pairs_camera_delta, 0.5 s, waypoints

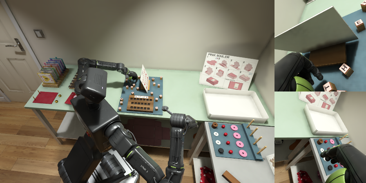R 261 210 925, 2 70 72, 78 -46 42, 96, tips 15 -12 123, 21 106 124, 4 106 125, -13 107 122, -28 104 102. L -35 -85 1531, 2 70 72, -92 29 -25, 17, tips 15 -25 125, 15 -69 126, 7 -44 75, -10 -41 66, -22 -39 60. Base. Camera 1107, -2 -70 -72

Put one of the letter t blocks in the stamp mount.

R: position x=+0 y=+0 z=+0 | L: position x=+1 y=+16 z=+21 grip=-1 thumb thumb_x=+0 thumb_y=+0 thumb_z=+0 index index_x=+0 index_y=-1 index_z=+0 middle middle_x=+0 middle_y=+0 middle_z=+0 ring ring_x=+0 ring_y=+0 ring_z=+0 little little_x=+0 little_y=+0 little_z=+0 | base forward=+0 left=+0 turn_left=+0.0
